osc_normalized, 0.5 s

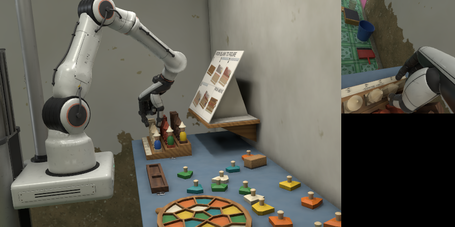R 356 424 111, 1 3 -100, -70 71 1, 24, tips 21 35 176, 22 98 178, 9 62 102, -14 58 90, -30 56 81. Base. Camera 248 -1261 433, 11 98 -17, 99 -12 -8

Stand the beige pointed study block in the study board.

[-0.176, -0.309, 0.569, 0.000, 0.000, 0.000, 0.65, 0.000, 0.000, 0.000, 0.000, 0.000, 0.000, -0.002, 0.002, 0.021, 0.001, -0.006, 0.019, 0.000, 0.000, 0.023, 0.000, 0.000, 0.000]
